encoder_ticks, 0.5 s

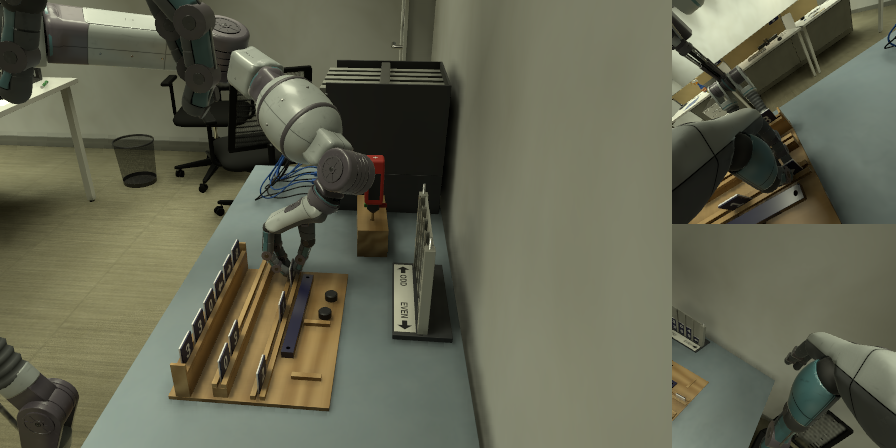R joints 16 124 23 119 102 -57 45, 605 -339 1339, 0 0 -100, 100 0 0, 119, tips 21 -14 152, 30 130 154, 6 130 155. L joints 102 37 -105 83 111 -95 -137, 635 215 832, 0 0 -100, 100 -2 0, 3, tips 21 -46 154, 30 -70 155, 6 -68 155. Torso joints 489. Base. Camera 808 -720 1433, -7 88 -47, 100 8 0
2231,3462,2309,3403,3206,1394,2557,119,21,-14,152,30,130,154,6,130,155,3212,2471,850,2997,3307,968,494,3,21,-46,154,30,-70,155,6,-68,155,489,0,0,2048

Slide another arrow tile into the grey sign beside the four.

2233,3461,2309,3403,3207,1393,2557,119,21,-14,152,30,130,154,6,130,155,3233,2477,849,3006,3327,963,512,0,23,-62,149,29,-61,152,6,-62,153,489,0,0,2048
